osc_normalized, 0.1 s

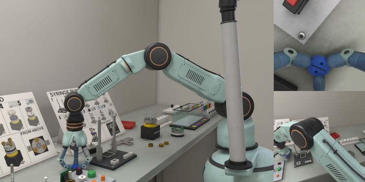R 454 415 909, 0 0 -100, 99 17 0, 26, tips 0 -22 132, 18 10 132, -18 10 132. Base. Camera -259 1156 1340, 51 -85 -13, -86 -52 1

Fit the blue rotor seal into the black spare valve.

[0.000, 0.000, 0.056, 0.000, 0.000, 0.000, 0.84, 0.000, 0.000, 0.000, 0.000, 0.000, 0.000, 0.000, 0.000, 0.000, 0.000, 0.000, 0.000]
